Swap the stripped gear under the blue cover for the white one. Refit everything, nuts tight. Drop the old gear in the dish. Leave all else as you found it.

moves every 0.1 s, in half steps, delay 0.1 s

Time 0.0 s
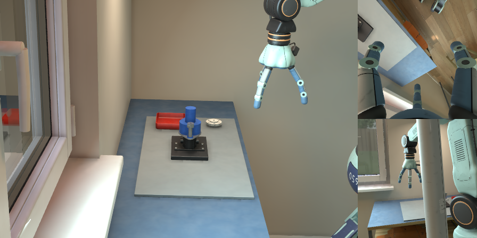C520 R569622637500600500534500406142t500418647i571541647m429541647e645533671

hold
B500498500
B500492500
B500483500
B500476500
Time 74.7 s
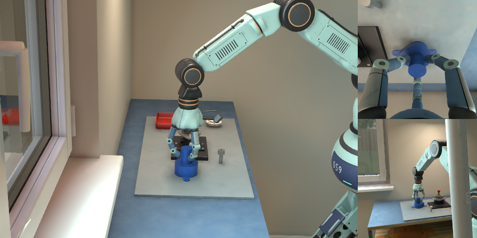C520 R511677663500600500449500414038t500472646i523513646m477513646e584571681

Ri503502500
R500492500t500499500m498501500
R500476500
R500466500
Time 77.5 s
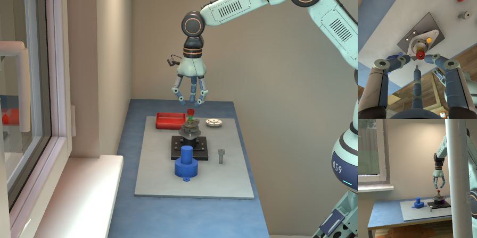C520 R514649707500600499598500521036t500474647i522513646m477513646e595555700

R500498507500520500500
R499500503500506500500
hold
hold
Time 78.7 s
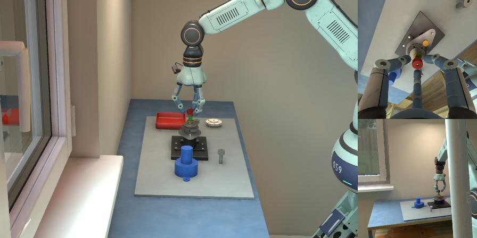C520 R514657708500600500599500512031t500477647i520512647m479512647e592558701

Rt500504498i495497498m505497498
Rt500506497i493496496m508495496
Rt500509495i490494494m510494494
Rt500506498i494497497m506497497
hold
Rt500505498
hold
R500496500
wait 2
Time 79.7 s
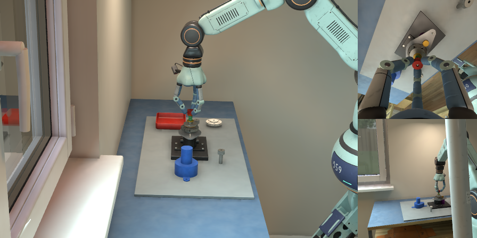C520 R514657708500600500599500513019t500483646i515509646m484509646e592558701

R502498499500454500500t500507497i492495496m508495496
R502496499500408500500t500510495i489493494m512493494
R500496500500390500500i490493494m511495494
R500498500500390500500t500510495i489492493m513495493
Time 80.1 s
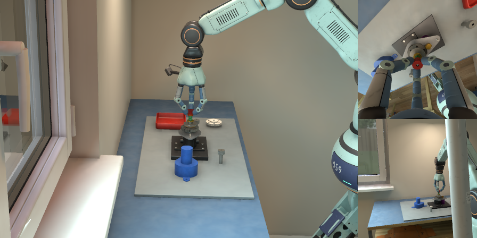C520 R514657708500600500585500553018t500483646i515509646m484507646e592558701

R500496500500388500500t500510495i488491493m514494493
R500496500500386500500
R500496500500388500500m514495493
R500496500500388500500
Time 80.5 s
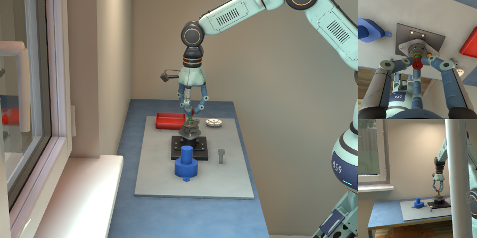C520 R514657708500600500507500600018t500484646i514509646m485508646e592558701

R500496500500390500500
R500496500499388498500
R500496500499388498500
R500496500500386500500
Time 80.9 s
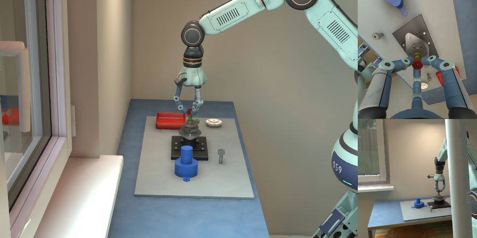C520 R514657708500600500431500573018t500484646i515509646m485508646e592558701

R500496500500388500500
R500496500500388500500
R500496500500390500500
R499496498500388500500i489491493
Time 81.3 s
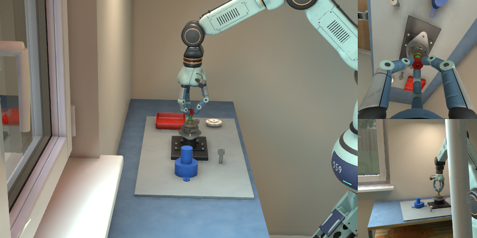C520 R514657708500600500400500509018t500484646i515509646m485508646e592558701

R499496498500388500500
R499496498500388500500
R500496500500388500500
R500496500502388499500
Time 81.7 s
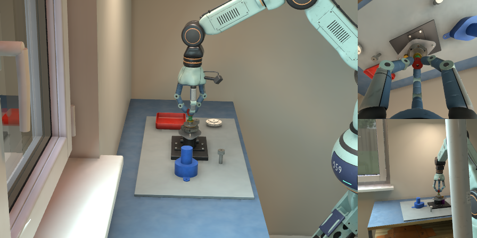C520 R514657708500600500434500425018t500483646i515508646m485508646e593558701

R502496499502388499500
R501496497500388500500
R502496499499388498500
R502496499500388500500
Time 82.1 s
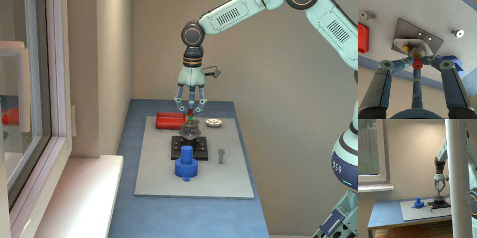C520 R514657708500600500510500401018t500483646i515508646m485508646e592558701

R502496499500386500500
R502496499500388500500
R500498500500388500500
R500496500500394500500
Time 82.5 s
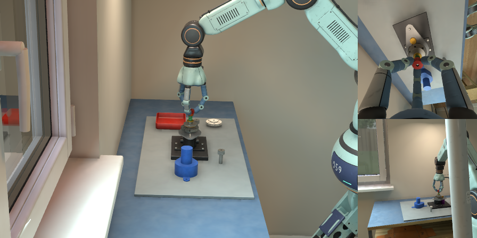C520 R514657708500600500581500441018t500483646i515508646m485508646e592558701

R500496500500434500500
hold
hold
R500496500500500500500
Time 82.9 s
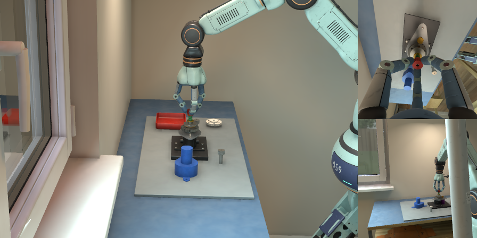C520 R514657708500600500595500467018t500483646i516508646m486508646e592558701

Rt500508496i491493495m510496495
Rt500503499i497498499m503499499
R501496502500508500500t500499500i501500500m499500500
R503498501500548500500t500497500i503501500m497501500
R502498499500588500500t500497500i503501500m497501500
R500500500500608500500
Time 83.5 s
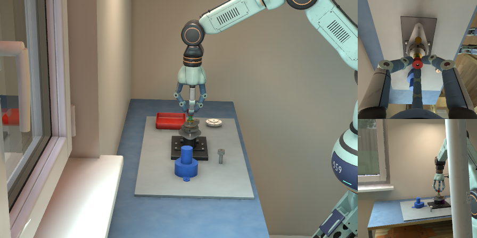C520 R514657708500600500584500446023t500481646i518509646m484509646e593558701

R500500500500612500500t500499500i500501500m499501500
R500502500500612500500t500498500i500501500m499501500
R500500500500612500500i501502500m499501500
R500500500500612500500t500498500m498501500
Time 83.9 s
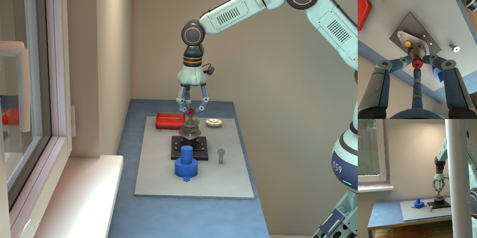C520 R514657708500600500517500401026t500479646i519510646m482510646e593557701

R500500500500610500500
R500500500500610500500
R500500500500612500500
R500500500500612500500
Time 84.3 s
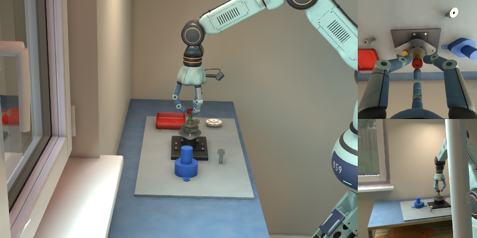C520 R514656708500600500431500428030t500477646i520511646m480511646e593558701

R500500500500612500500
R500500500500610500500
R500500500500612500500
R500500500500612500500
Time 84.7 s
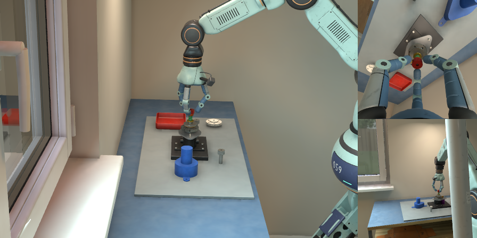C520 R514657708500600500400500493030t500477646i520511646m480511646e592558701

R500500500501610502500
R500500500501610502500
R500500500498610501500
R500500500498610501500
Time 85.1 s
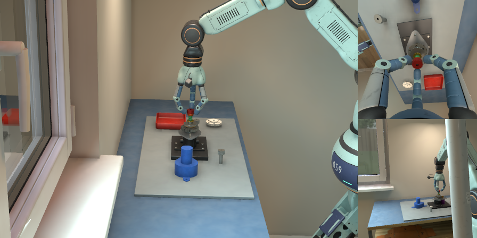C520 R514657708500600500435500576030t500477646i520511646m480511646e592558701

R500500500500612500500
R500500500500610500500
R500500500501612502500
R500500500501610502500
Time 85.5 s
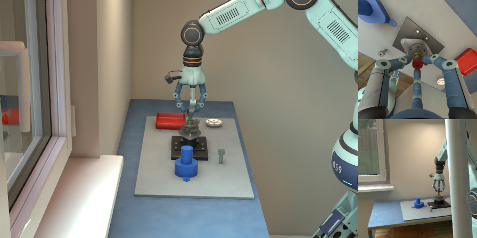C520 R514657708500600500502500600030t500477646i520511646m480511646e592558701

R500500500500610500500
R500500500500612500500
R500500500500612500500t500504500i496498500m504498500
R500500500500612500500m508496500
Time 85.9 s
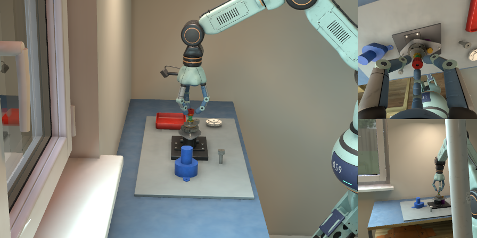C520 R514657708500600500582500558028t500478646i519511646m481511646e592558701

R500500500500604500500t500504500m503498500
R500500500500566500500t500504500i496498500m504498500
R500500500500516500500t500504500i496498500m499500500
R500500500500456500500t500501499i498499499m502499499
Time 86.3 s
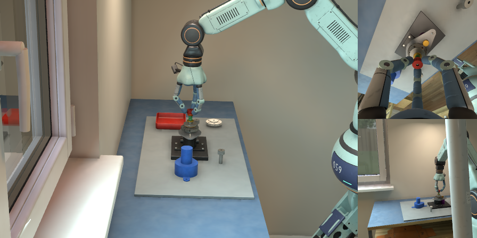C520 R514657708500600500599500514021t500482647i516509647m484509647e592558701

R500500500500412500500t500504497i493497496m507496496
R502500499500392500500t500508496i489493494m513493494
R502500499500386500500t500511495i487491492m516492492
R500498500500388500500
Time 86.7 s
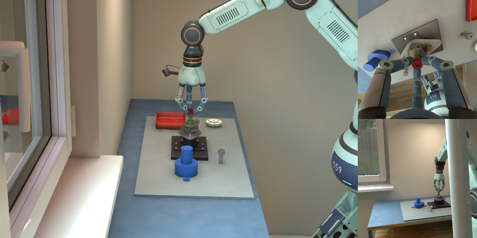C520 R514657708500600500572500569018t500482646i515509646m485508646e592558701

R500498500500388500500
R500498500500388500500
R500498500500386500500
R500498500500388500500
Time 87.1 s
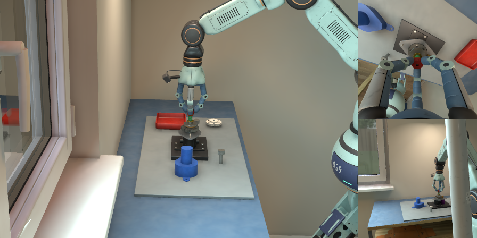C520 R514657708500600500487500599018t500483646i515508646m486508646e593558701

R500498500500388500500
R500498500500388500500
R500498500500388500500
R500498500499388498500
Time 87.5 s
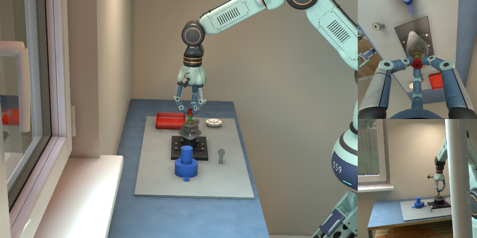C520 R514657708500600500418500557018t500483646i515508646m486508646e593557701

R500498500499388498500
R499498498500388500500
R499498498500388500500
R500498500500388500500
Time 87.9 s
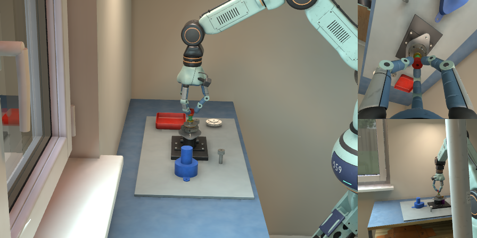C520 R514657708500600500403500477018t500483646i515508646m485508646e592558701

R500498500500388500500
R500498500500388500500
R500498500500390500500
R500498500500388500500
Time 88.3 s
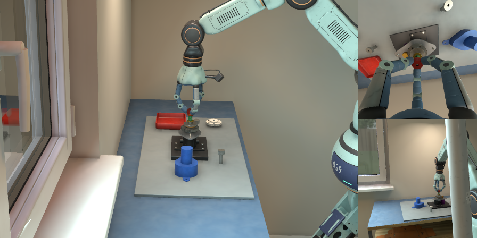C520 R514657708500600500442500418018t500483646i515508646m486508646e592558701

R500498500500388500500
R500498500500388500500
R500498500500390500500
R500498500500388500500
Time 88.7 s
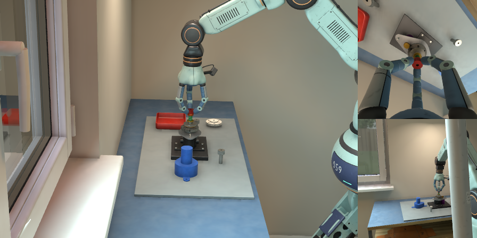C520 R514657708500600500531500405018t500483646i515508646m486508646e592558701

R500498500500388500500
R500498500500390500500
R500498500500396500500
R500498500500434500500
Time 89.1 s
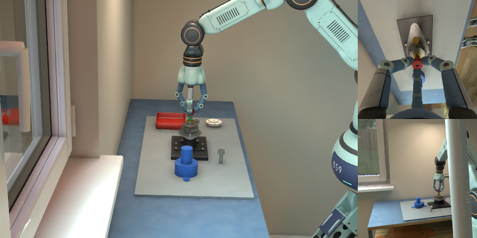C520 R514657708500600499591500457018t500483646i515508646m486508646e592558701

R500498500500476500500
Rt500509496i490493495m513495494
Rt500507497i492494496m511497495
Rt500505498i494496497m508497496
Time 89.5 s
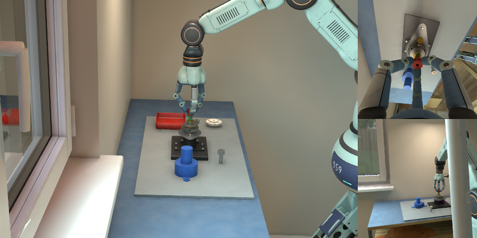C520 R514656708500600499595500467018t500483646i515508646m486508646e592558701

Rt500502499i498499499m503498499
R500500500501508502500t500499500i500501500m499500500
R500500500501548502500t500497500i502502500m497501500
R502500499500588500500t500497500
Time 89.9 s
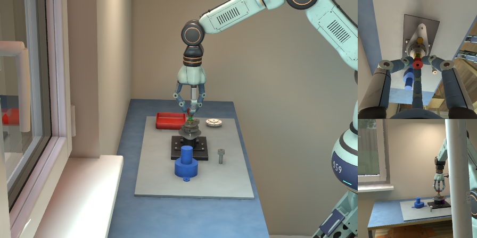C520 R514656708499600500592500461021t500481646i517509646m485509647e593558701

R500500500500608500500
R500500500500612500500
R500500500500612500500t500499500i501501500m498501500
R500500500500610500500i502501500
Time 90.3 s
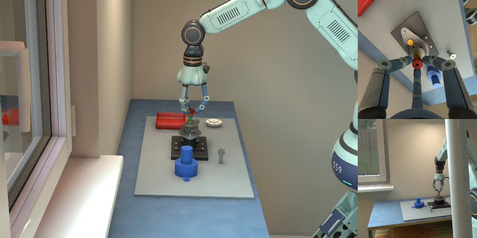C520 R514656708500600500527500404025t500479646i518510646m482510646e593557701

R500500500500610500500t500499500m498502500
R500500500500610500500
R500500500500612500500
R500500500500612500500t500499500
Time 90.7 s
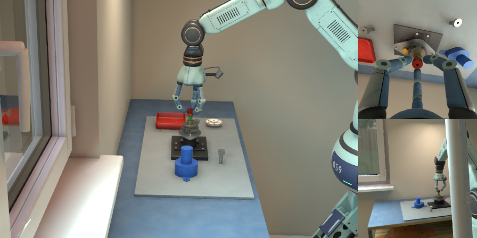C520 R514656708500600500457500410029t500478646i519511646m481511646e593557701

R500500500498612501500
R500500500498612501500
R500500500500612500500
R500500500500610500500
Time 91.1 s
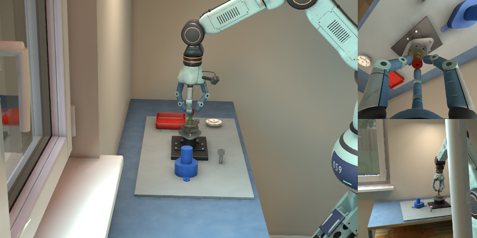C520 R514656708500600500402500482030t500477646i519511646m480512646e593558701

R500500500500612500500
R500500500500612500500
R500500500500612500500
R500500500500612500500
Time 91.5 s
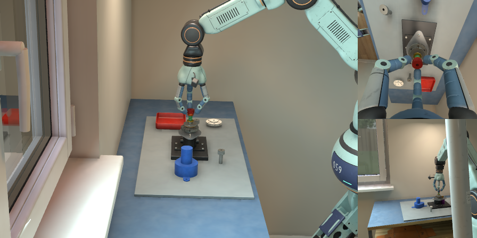C520 R514656708500600500414500552030t500477646i520511646m480512646e592558701

R500500500501612502500
R500500500501612502500
R500500500500610500500
R500500500500612500500
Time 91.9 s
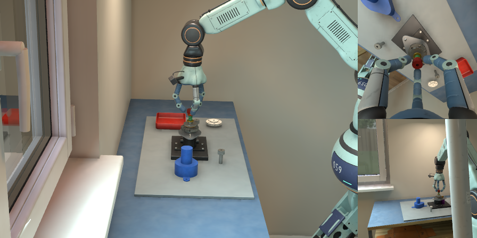C520 R514656708500600500481500598030t500477646i520511646m480512646e593558701

R500500500500612500500
R500500500500612500500
R500500500500614500500
R500500500501612502500t500505500i496498500m503498500
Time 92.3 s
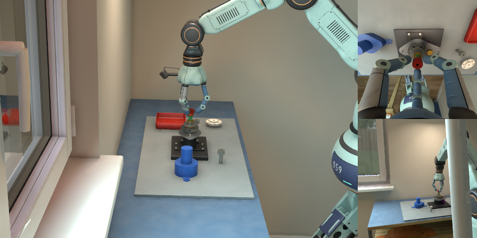C520 R514656708501600500568500573030t500477646i520511646m480512646e592558701

R500500500501610502500t500509500
R500500500500602500500t500504500m504498500
R500500500500564500500t500499500i496498500m504498500
R500500500500516500500i500501500m504498500
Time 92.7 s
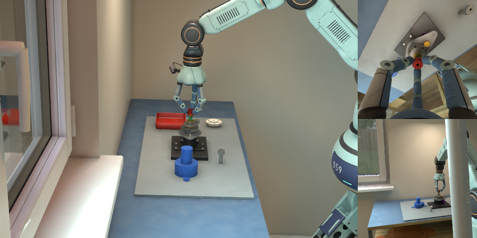C520 R514656708500600500599500517022t500482646i517510647m484510646e592558701

R502500499500458500500t500502500i498499499m501499499
R500500500500412500500t500506498i494497497m505497497
R500500500500392500500t500509497i490494495m509495495
R500500500500388500500t500509496i489493494m510494495
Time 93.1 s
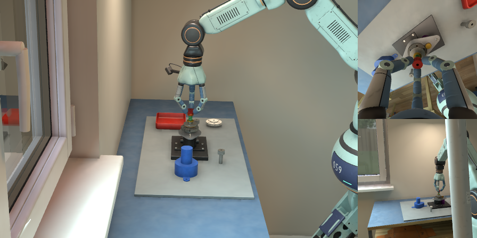C520 R514656708500600500579500562019t500483646i515510646m485509646e593558701

R500500500500388500500i491493495
R500500500500390500500
R500498500500390500500
R500498500500388500500m510495495
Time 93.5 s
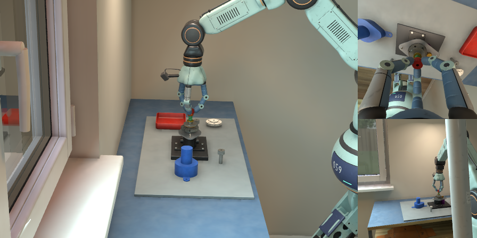C520 R514656708500600500518500598019t500483646i515510646m485508646e593558701

R500500500500388500500
R500500500500388500500
R500498500502388499500
R500498500502390499500
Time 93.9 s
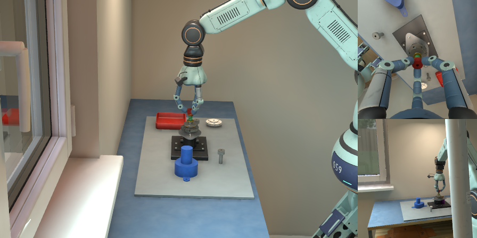C520 R514656708500600500431500573019t500483646i515510646m485509646e593557701

R500500500499388498500
R500500500499388498500
R500498500500388500500
R500498500500388500500
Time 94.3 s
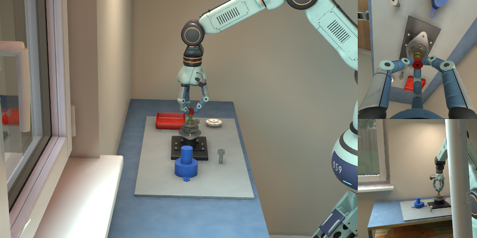C520 R514656708500600500400500498018t500483646i515510646m485509646e593557701

R500500500500388500500
R500500500500388500500
R499498498500388500500
R499498498502386499500
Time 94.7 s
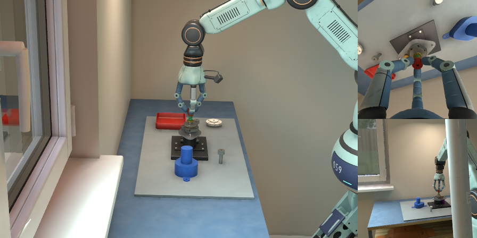C520 R514656708500600500426500433018t500483646i515510646m485509646e593557701

R500500500502388499500
R500500500500388500500i491493495m509496495
R500498500499388498500
R500498500500388500500
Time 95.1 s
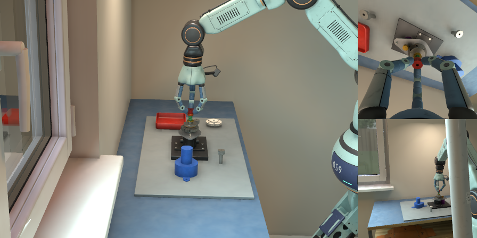C520 R514656708500600500501500400018t500483646i515510646m486509646e593557701

R500500500500388500500
R500498500500390500500
R500498500500390500500
R500498500500396500500
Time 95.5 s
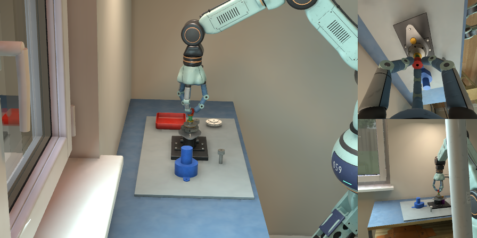C520 R514656708500600500574500433018t500483646i515510646m486509645e593558701

R500498500500434500500
R500500500500478500500
R500500500500496500500t500507497i493494496m507497497
Rt500506497i495495497m506498498
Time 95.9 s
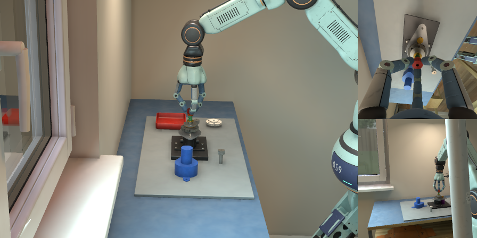C520 R514656708500600500594500467018t500483646i515509646m486509645e593557701

Rt500504498i496496498m504498498
Rt500501499i498499499m502499499
R502498499500510500500t500499500i501500500m499500500
R502500499500548500500t500497500i503501500m497501500
R500500500500588500500t500497500i502502500m497502500
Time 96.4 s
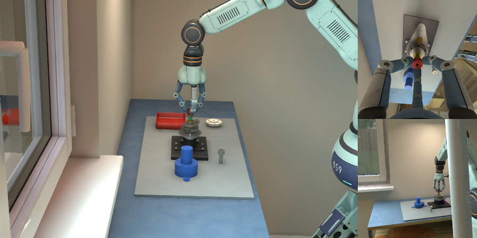C520 R514656708500600500588500453022t500481646i517510646m484510646e593557701

R500500500500606500500m498501500
R500500500500610500500t500498500i501501500
R500500500500612500500i501500500m499501500
R500500500500612500500t500499500i502500500m498501500
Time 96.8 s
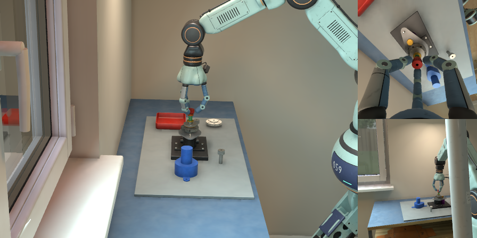C520 R514656708500600500527500404027t500478646i518512646m482511646e593557701

R500500500500610500500
R500500500500610500500t500499501m499500501
R500500500500612500500
R500500500500612500500
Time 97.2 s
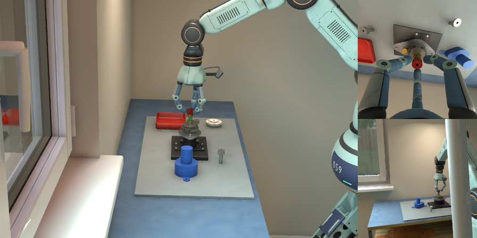C520 R514656708500600500448500415030t500477647i520512646m480511647e593557701

R500500500500614500500
R500500500500612500500
R500500500501612502500
R500500500501612502500
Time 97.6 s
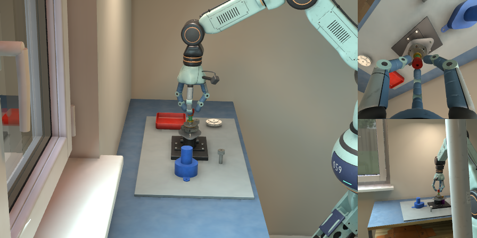C520 R514656708500600500402500482030t500477647i520512646m480511647e593557701

R500500500500610500500
R500500500498610501500
R500500500498612501500
R500500500500612500500
